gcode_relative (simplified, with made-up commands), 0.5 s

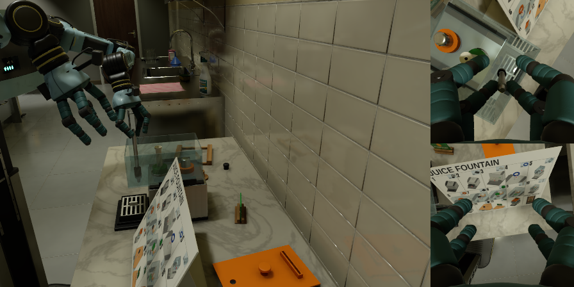R 472 -271 1209, 46 9 -89, 17 -99 -1, 69, tips 19 -42 131, 19 43 131, -19 43 131, -19 -43 131. L 413 70 1071, 30 -28 -91, -67 -74 1, 29, tips 18 23 131, 19 -23 131, -19 -12 132, -19 12 132. Base. Camera 782 -868 1423, -11 92 -38, 99 12 -1

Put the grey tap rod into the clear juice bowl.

T1 G91 G1 X0.0 Y0.0 Z0.0 A0.0 B0.0 C0.0 S68.5
T2 G91 G1 X0.1 Y-0.3 Z-7.4 A0.0 B0.0 C0.0 S29.7
